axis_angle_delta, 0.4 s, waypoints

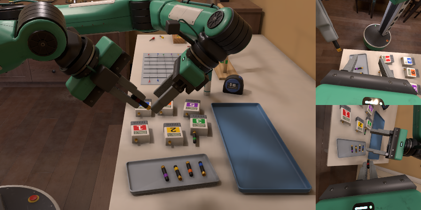R 639 319 236, 11 71 -70, 11 69 71, 8. L 592 407 189, -43 -50 -75, -76 65 0, 66. Camera 1109 35 506, -72 52 -46, 58 81 0

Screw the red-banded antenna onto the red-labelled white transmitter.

right position: 1.9 -2.0 0.0; rotation: -0.18 -0.07 -0.98 2.1; gripper: 0.0
left position: -2.5 1.0 -1.5; rotation: 0.09 -0.14 -0.99 36.5
